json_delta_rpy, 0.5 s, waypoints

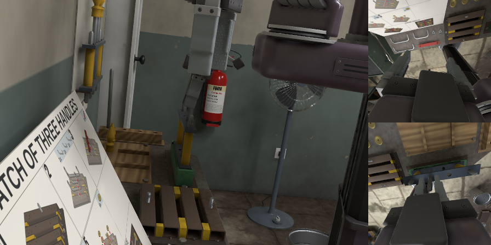R 308 -54 191, 18 7 -98, 37 -93 0, 26. L 164 409 336, 1 0 -100, 0 -100 0, 94. Camera 33 987 386, 25 -94 -23, -95 -29 13

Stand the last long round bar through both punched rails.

{"right": {"position": {"x": 11.9, "y": -6.2, "z": 72.3}, "rotation": {"roll": 0.2, "pitch": 0.3, "yaw": 0.0}}, "left": {"position": {"x": 0.7, "y": 0.2, "z": -0.2}}}
